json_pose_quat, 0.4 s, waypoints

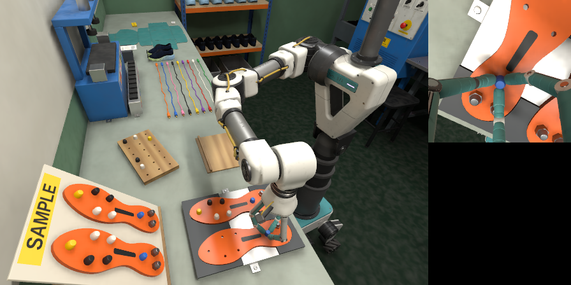R 479 225 877, 0 1 -100, -18 -98 -1, 11, tips 0 -12 199, 11 7 199, -10 5 199. Base. Camera 777 452 1529, -34 -66 -67, -90 44 2
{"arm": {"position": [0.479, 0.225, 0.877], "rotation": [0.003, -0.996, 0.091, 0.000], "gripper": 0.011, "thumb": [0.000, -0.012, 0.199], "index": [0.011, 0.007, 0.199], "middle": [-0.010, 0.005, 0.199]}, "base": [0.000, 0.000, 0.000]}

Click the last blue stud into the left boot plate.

{"arm": {"position": [0.479, 0.224, 0.873], "gripper": 0.033, "thumb": [0.000, 0.019, 0.185], "index": [-0.026, -0.016, 0.177], "middle": [0.029, -0.016, 0.176]}}
